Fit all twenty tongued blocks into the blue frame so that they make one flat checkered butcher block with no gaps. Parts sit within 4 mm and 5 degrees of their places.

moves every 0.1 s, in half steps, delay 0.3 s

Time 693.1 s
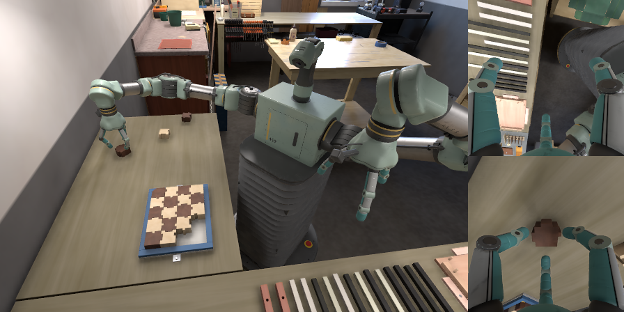C540 R381662461500600500590500544062t500461647i534519647m466519647e432617508 L574603348500600500425500566142t500582647i571459647m429459647e637574346

R502518500
R502508500
hold
hold
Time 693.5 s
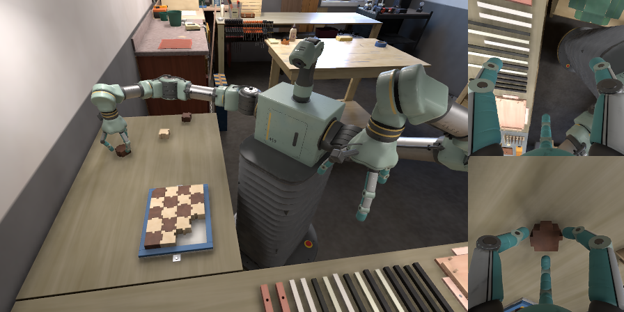C540 R381666461500600500590500543062t500461647i534519647m466519647e432618509 L574603348500600500425500566142t500582647i571459647m429459647e637574346

Rt500504500i496498500m504498500
Rt500512500i489494500m511494500
Rt500512500m511494500
Rt500509500i489494500m511494500
Rt500503498i496496498m504498498
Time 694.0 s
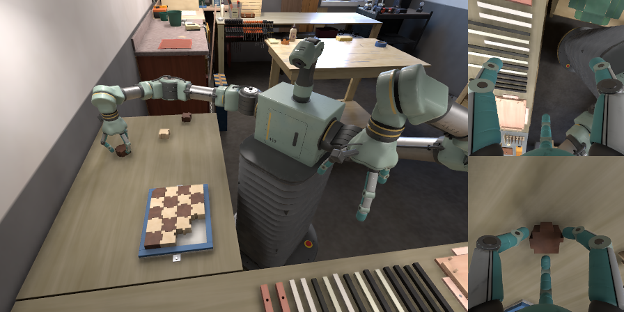C540 R381667461500600500590500543062t500461647i534519647m466519647e432619509 L574603348500600500425500566142t500582647i571459647m429459647e637574346

Rt500507497i490493496m509495496
Rt500512495i485490493m514492493
Rt500513496i484490493m515492494
Rt500513496
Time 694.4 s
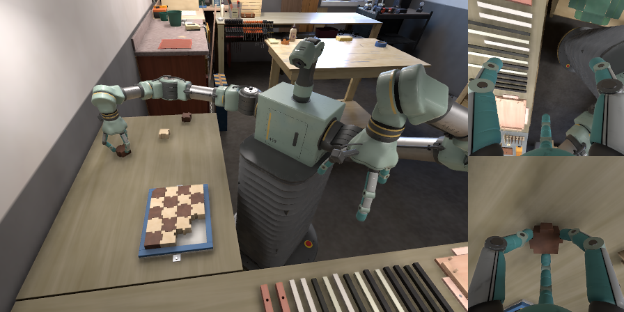C540 R381667461500600500590500543048t500468648i528517648m473515648e432619509 L574603348500600500425500566142t500582647i571459647m429459647e637574346

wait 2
R502492500
R502486500
R504468500
R506452498
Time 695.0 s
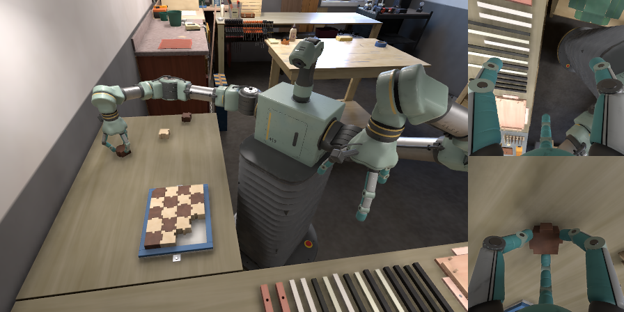C540 R381667461500600500590500543047t500468647i528517647m474515647e432619509 L574603348500600500425500566142t500582647i571459647m429459647e637574346

R515438489500496500500
R530434474500494500500
R556444448500488500500
R579460425500482500500
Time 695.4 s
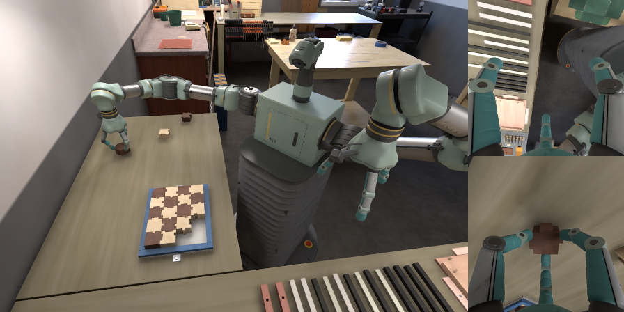C540 R381665461500600500590500544047t500468647i528517647m474515647e432617508 L574603348500600500425500566142t500582647i571459647m429459647e637574346

R599478402500476500500i485489494m514492494e492504463
R612488389500474500500
R620496382500472500500
R622496382500472500500
